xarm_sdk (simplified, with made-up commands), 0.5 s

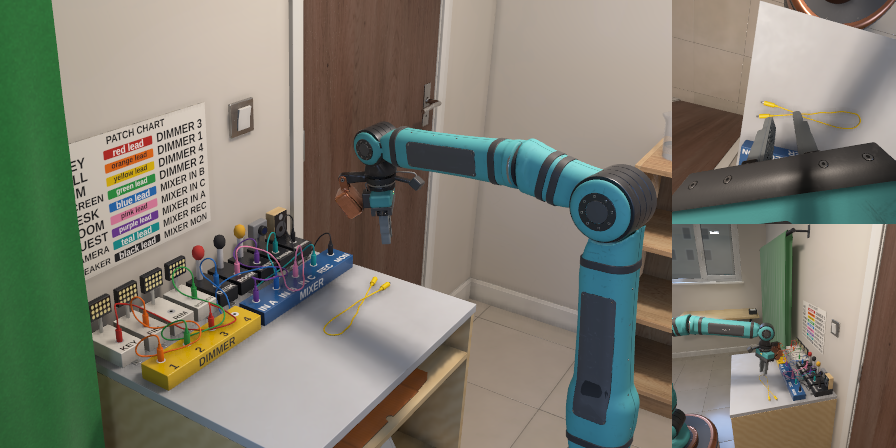R 624 116 165, -9 -10 -99, -76 65 0, 26. Camera -710 1126 949, 76 -50 -41, -54 -84 2
arm.set_servo_cartesian([623.6, 116.2, 165.1, 179.9, -7.7, -130.4])
arm.set_gripper_position(198)

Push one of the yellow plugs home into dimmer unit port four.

arm.set_servo_cartesian([636.1, 105.4, 132.0, 179.9, -16.1, -106.7])
